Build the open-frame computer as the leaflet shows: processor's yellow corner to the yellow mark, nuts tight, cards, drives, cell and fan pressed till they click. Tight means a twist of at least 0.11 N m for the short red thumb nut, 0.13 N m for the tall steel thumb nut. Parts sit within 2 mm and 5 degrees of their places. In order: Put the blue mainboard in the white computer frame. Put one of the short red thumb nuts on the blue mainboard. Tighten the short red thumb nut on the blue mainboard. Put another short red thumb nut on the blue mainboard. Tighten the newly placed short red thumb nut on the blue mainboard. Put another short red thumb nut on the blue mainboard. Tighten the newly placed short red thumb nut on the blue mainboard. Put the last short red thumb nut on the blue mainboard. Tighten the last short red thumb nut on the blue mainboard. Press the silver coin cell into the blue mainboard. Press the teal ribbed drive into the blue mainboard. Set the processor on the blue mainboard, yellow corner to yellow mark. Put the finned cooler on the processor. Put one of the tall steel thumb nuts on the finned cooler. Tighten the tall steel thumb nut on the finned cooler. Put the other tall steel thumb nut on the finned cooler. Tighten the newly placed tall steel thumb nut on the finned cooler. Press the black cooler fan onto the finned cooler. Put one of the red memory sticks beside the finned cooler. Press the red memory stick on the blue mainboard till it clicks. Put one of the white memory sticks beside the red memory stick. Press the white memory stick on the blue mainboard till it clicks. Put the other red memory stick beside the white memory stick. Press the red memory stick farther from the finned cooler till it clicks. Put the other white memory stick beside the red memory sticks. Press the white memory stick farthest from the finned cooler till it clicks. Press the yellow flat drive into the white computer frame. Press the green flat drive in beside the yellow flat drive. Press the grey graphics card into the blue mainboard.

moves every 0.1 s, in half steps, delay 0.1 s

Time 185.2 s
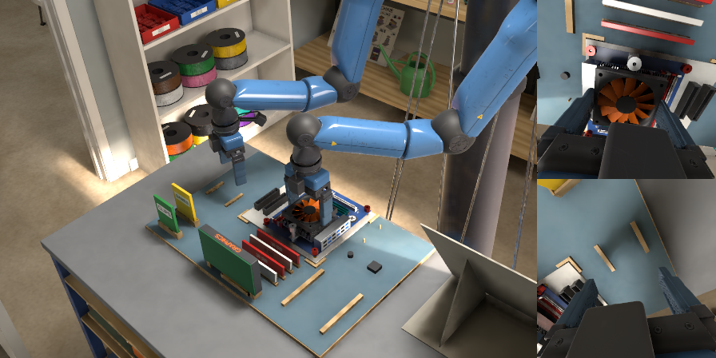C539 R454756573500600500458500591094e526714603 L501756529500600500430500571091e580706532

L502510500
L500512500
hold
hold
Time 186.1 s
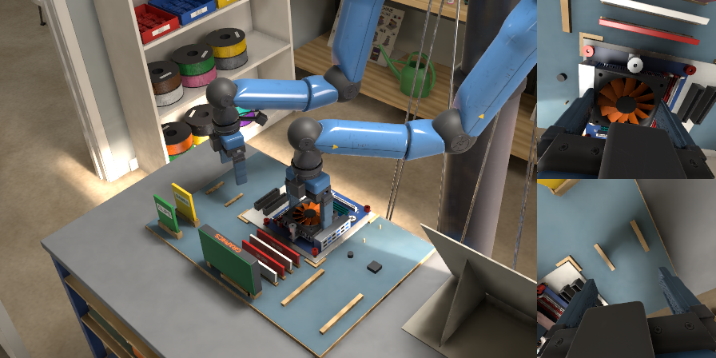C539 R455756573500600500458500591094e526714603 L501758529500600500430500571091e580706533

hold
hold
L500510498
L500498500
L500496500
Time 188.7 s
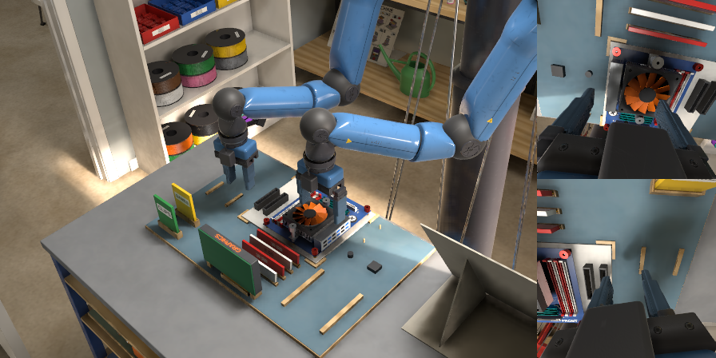C539 R460754558500600501415500553046e526713598 L508748523500600500430500571094e587710530

R530486421500416500500 L582514428
R532486423500416500500 L579526430
R532488423498416500500 L576530435
R529494425498420500500 L569530440
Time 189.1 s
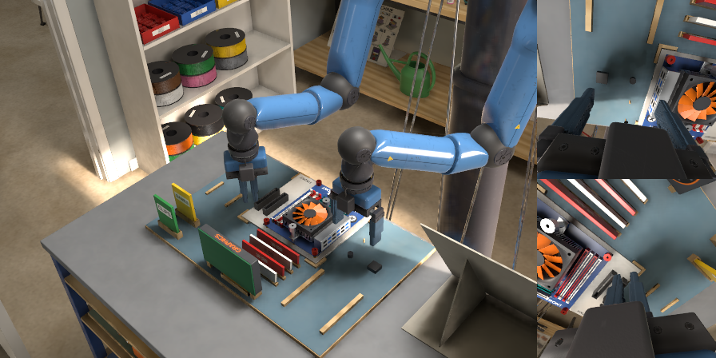C539 R468750538500600501402500483013e524711590 L528751505500600501430499571094e601714528

R525518434500432500500 L551522454
R520542447500444500500 L533514472
R511548470498464500500 L515506487
R505540487498484500500
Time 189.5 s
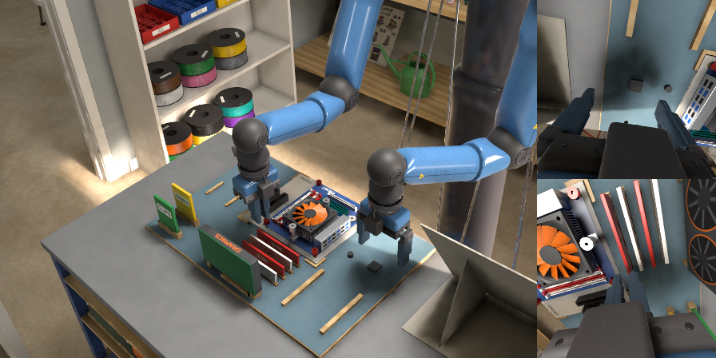C539 R473754523500600501424500435013e523709583 L540756494500600501430499571094e609716528

R500522498 L498498502498500500500
R500506502
hold
R500500500500500500500
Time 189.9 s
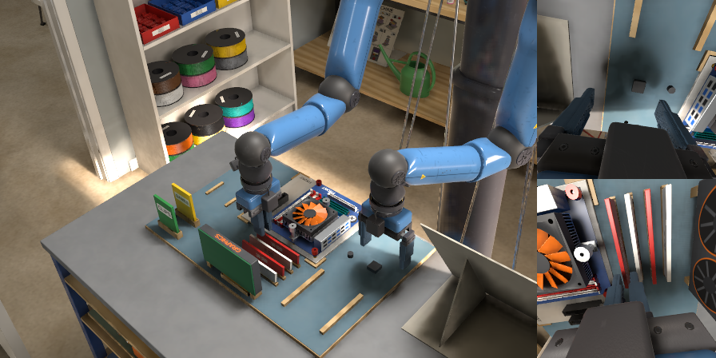C539 R474759521500600500429500429013e523709583 L540756494500600500430500571094e610716529

hold
R500500500
R502508502
R503516503
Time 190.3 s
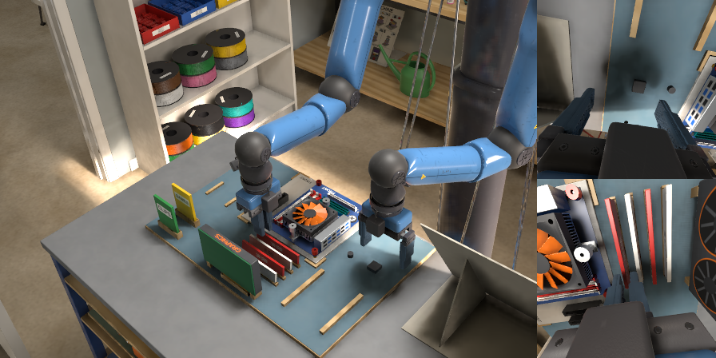C539 R474759521500600500429500429013e523709583 L540756494500600500430500571094e610716529

R503520503
R502518500
R498510498
R495502495
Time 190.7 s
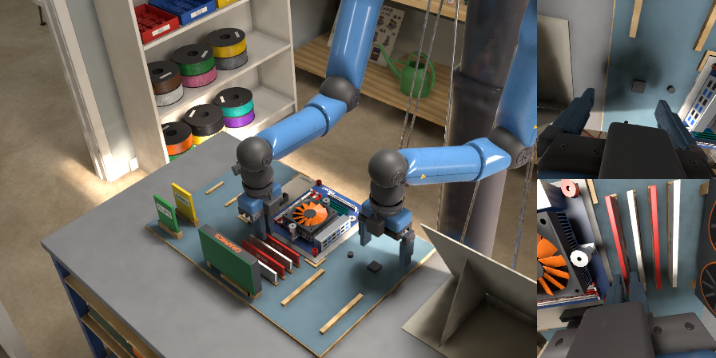C539 R474764521500600500429500429013e524710584 L540756494500600500430500571094e610716529

R495500495
hold
hold
R500498500500500500487
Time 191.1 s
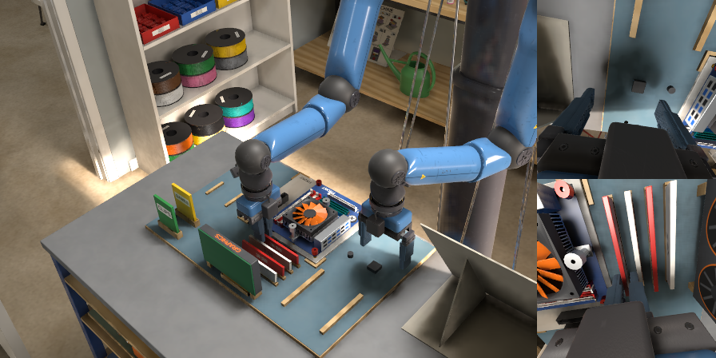C539 R473764521500600500429500429013e523709583 L540756494500600500430500571094e610716529

hold
hold
hold
hold
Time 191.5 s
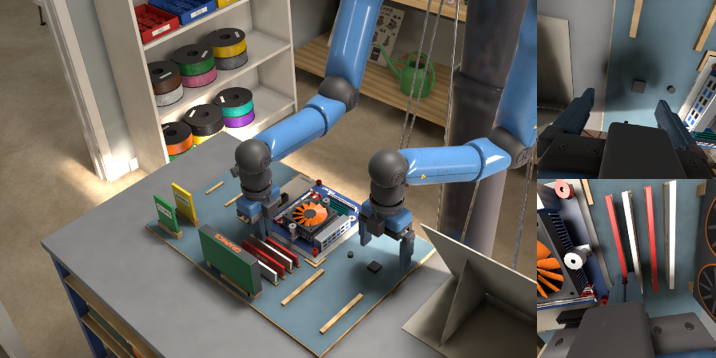C539 R473764520500600500429500429006e523709583 L540756494500600500430500571094e610716529

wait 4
R502500502
hold
hold
R502484502
R501468504500504500500
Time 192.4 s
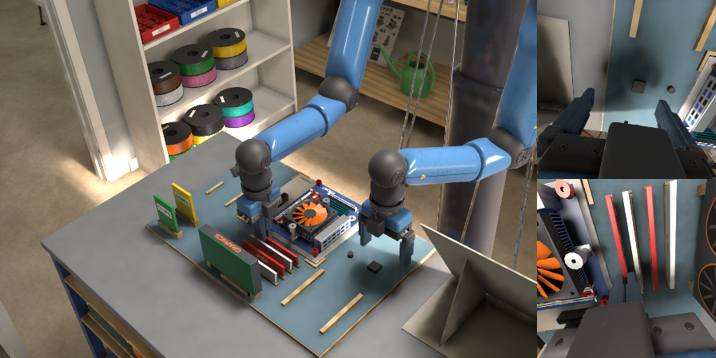C539 R473764521500600500429500429006e523709583 L540756494500600500430500571094e610716528

R503450513500520500500
R505442526500538500500
R507454541500558500500
R511474552500576498500
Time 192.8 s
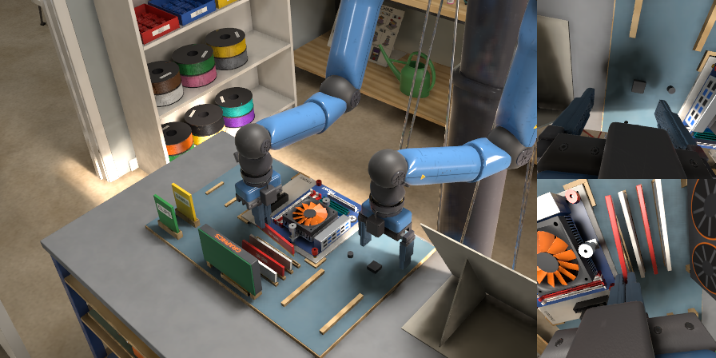C539 R474754524500600500419499441006e524710585 L540756494500600500430500571094e610716528

R516486559500584498500
R519488560500586500500
R528488558498586502500
R539488554496582501500
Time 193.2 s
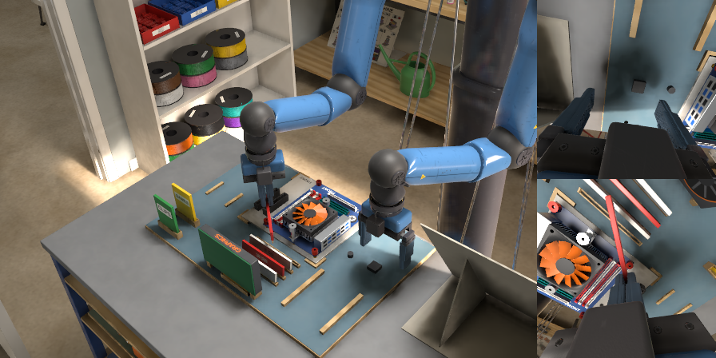C539 R477750536500600499400500499006e529713593 L540756494500600500430500571094e610716529

R557486550493578503500
R570486542493572503500
R581490532494556501500
R583496521494540499500
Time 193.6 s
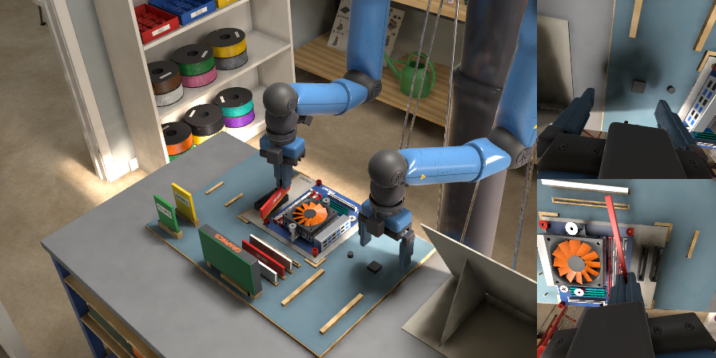C539 R489747547496600496417499555006e541716605 L540756494500600500430500571094e610716528

R563514512501522496500
R538536506508508492500
R516542502508502492500
R502536498505500495500
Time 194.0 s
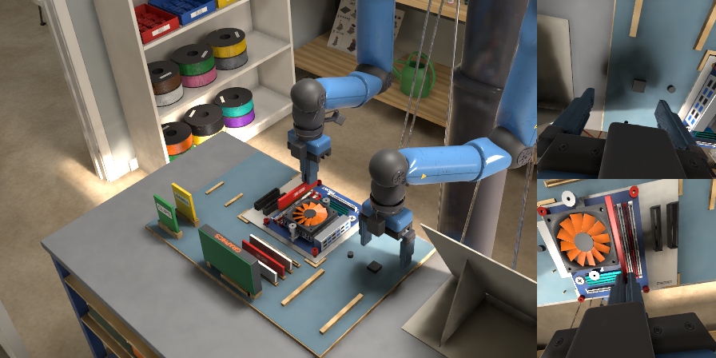C539 R503750550497600497429500571006e548717613 L540756494500600500430500571094e610716529

R500520498503500497500
hold
hold
hold
